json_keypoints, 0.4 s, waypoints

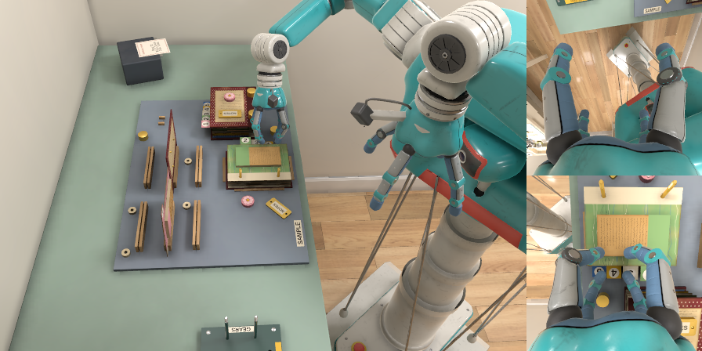R 214 -464 64, 31 38 -87, 18 -92 -34, 41, tips 0 -27 123, 26 0 123, 0 27 123, -27 0 123. L 352 -35 397, 0 0 -100, 0 -100 0, 126, tips 0 73 123, 73 0 123, 0 -73 123, -73 0 123. Base. Camera 802 143 883, -45 -48 -75, -75 66 3
{"right": {"points": [177.5, -509.5, 168.7, 208.7, -435.6, 74.5, 219.9, -491.5, 53.8], "thumb": [0.0, -27.0, 123.0], "index": [26.5, 0.0, 123.0], "middle": [0.0, 27.1, 123.2], "ring": [-26.7, 0.0, 123.0]}, "left": {"points": [352.2, -35.2, 516.8, 352.0, -108.4, 396.8, 352.0, 37.7, 396.7], "thumb": [0.0, 72.7, 123.1], "index": [72.8, 0.0, 123.1], "middle": [0.0, -72.8, 123.1], "ring": [-72.8, 0.0, 123.1]}, "base": [0.0, 0.0, 0.000]}

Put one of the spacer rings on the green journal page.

{"right": {"points": [188.3, -511.3, 189.3, 218.7, -442.2, 92.7, 228.1, -488.7, 75.6], "thumb": [0.0, -22.0, 123.0], "index": [21.5, 0.0, 123.0], "middle": [0.0, 22.1, 123.2], "ring": [-21.7, 0.0, 123.0]}, "left": {"points": [352.3, -35.4, 516.8, 352.0, -108.5, 396.9, 352.0, 37.6, 396.7]}, "base": [0.3, 0.0, 0.000]}
